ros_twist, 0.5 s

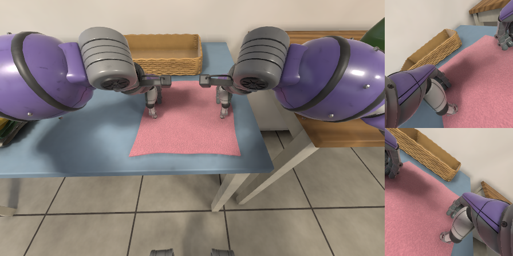R 528 -89 18, 0 0 -100, 100 -1 0, 45, tips 15 17 124, 21 77 125, 4 77 125, -12 77 122. L 528 110 17, 0 -1 -100, -100 0 0, 45, tips 15 -16 124, 21 -77 125, 4 -77 125, -12 -77 121. Base. Head 0 52. Camera 206 0 326, 62 0 -79, 0 -100 0

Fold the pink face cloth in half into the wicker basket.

right_twist: {linear: {x: 0.000, y: 0.000, z: -0.006}, angular: {x: -0.02, y: -0.01, z: 0.00}}
right_gripper: {position: 0.043}
right_thumb: {thumb_x: 0.001, thumb_y: 0.004, thumb_z: 0.000}
right_index: {index_x: -0.001, index_y: -0.005, index_z: 0.001}
right_middle: {middle_x: 0.000, middle_y: -0.003, middle_z: 0.000}
right_ring: {ring_x: 0.000, ring_y: -0.003, ring_z: 0.000}
left_twist: {linear: {x: 0.000, y: 0.000, z: -0.005}, angular: {x: 0.00, y: 0.00, z: 0.00}}
left_gripper: {position: 0.044}
left_thumb: {thumb_x: -0.001, thumb_y: -0.004, thumb_z: -0.001}
left_index: {index_x: 0.000, index_y: 0.005, index_z: 0.000}
left_middle: {middle_x: 0.000, middle_y: 0.003, middle_z: 0.001}
left_ring: {ring_x: 0.000, ring_y: 0.003, ring_z: 0.000}
cmd_vel: {linear: {x: 0.000, y: 0.000}, angular: {z: 0.000}}
head: {pan: 0.00, tilt: 0.00}
